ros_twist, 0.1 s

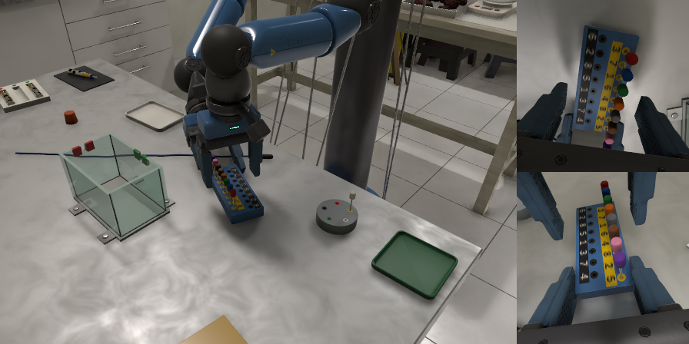R 518 228 842, 20 82 -53, 97 -24 0, 60. L 534 283 875, 0 -1 -100, 97 -23 0, 78. Camera 855 800 1321, -48 -65 -59, -81 59 0

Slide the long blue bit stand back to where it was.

right_twist: {linear: {x: 0.000, y: 0.000, z: 0.000}, angular: {x: 0.00, y: 0.00, z: 0.00}}
right_gripper: {position: 0.050}
left_twist: {linear: {x: -0.010, y: -0.005, z: 0.001}, angular: {x: 0.26, y: -0.03, z: 0.01}}
left_gripper: {position: 0.078}
